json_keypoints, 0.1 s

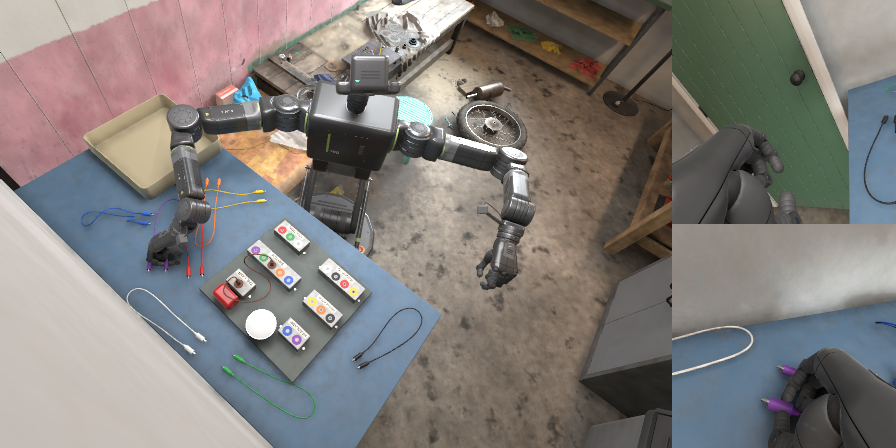R 590 -481 0, 38 9 -92, 23 -97 0, 2, tips 17 34 107, 18 58 108, 7 44 75, -10 40 66, -22 39 60. L 538 434 190, 36 -21 -91, -93 0 -37, 11, tips 17 -29 106, 18 -65 108, 6 -43 74, -10 -40 66, -22 -39 60. Base. Camera 1012 -33 1103, -53 4 -85, -14 98 13
{"right": {"points": [544.5, -491.8, 110.2, 587.3, -470.1, -0.3, 592.5, -491.8, -0.3], "thumb": [17.2, 33.6, 106.8], "index": [18.3, 57.9, 108.3], "middle": [6.5, 43.8, 74.8], "ring": [-9.7, 40.1, 66.0], "little": [-21.7, 39.2, 59.9]}, "left": {"points": [494.2, 458.7, 299.4, 523.6, 433.7, 184.8, 551.9, 433.7, 196.1], "thumb": [17.2, -28.8, 106.4], "index": [17.6, -65.4, 107.5], "middle": [6.2, -43.2, 74.4], "ring": [-10.1, -40.4, 66.2], "little": [-21.6, -39.1, 59.6]}, "base": [0.0, 0.0, 0.000]}

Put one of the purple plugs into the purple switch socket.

{"right": {"points": [545.1, -489.2, 121.3, 587.6, -470.2, 10.2, 592.4, -489.6, 10.6], "thumb": [18.2, 37.6, 103.8], "index": [19.3, 53.9, 105.3], "middle": [6.5, 43.8, 71.8], "ring": [-9.7, 40.1, 63.0], "little": [-20.7, 39.2, 56.9]}, "left": {"points": [494.1, 459.0, 299.3, 523.6, 433.9, 184.7, 552.0, 433.9, 196.1], "thumb": [17.1, -28.4, 106.2], "index": [17.6, -65.5, 107.6], "middle": [6.2, -43.3, 74.5], "ring": [-10.2, -40.5, 66.5], "little": [-21.3, -39.2, 60.4]}, "base": [0.0, 0.1, 0.000]}
